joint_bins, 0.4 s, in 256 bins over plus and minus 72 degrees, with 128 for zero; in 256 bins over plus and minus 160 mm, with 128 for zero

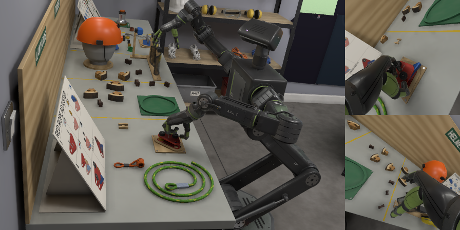R joints 123 67 -74 113 -89 104 -130, 395 -304 1080, 0 1 -100, 100 -9 0, 96, tips 15 -12 123, 21 106 124, 4 106 125, -13 107 122, -28 104 102. L joints 131 77 -124 120 93 -55 12, 434 284 886, 1 -1 -100, -86 50 -1, 18, tips 17 -24 107, 17 -71 108, 6 -44 74, -10 -41 64, -22 -39 59. Torso joints 260. Base. Camera 782 1623 1659, -21 -87 -44, -98 18 12

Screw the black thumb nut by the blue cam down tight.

128 128 128 128 128 128 128 255 128 128 128 128 128 128 128 128 128 128 128 128 128 128 128 128 128 128 128 128 128 128 29 129 124 128 129 133 128 128 128 128 128 128 129 128 128 128 128 128 128 128
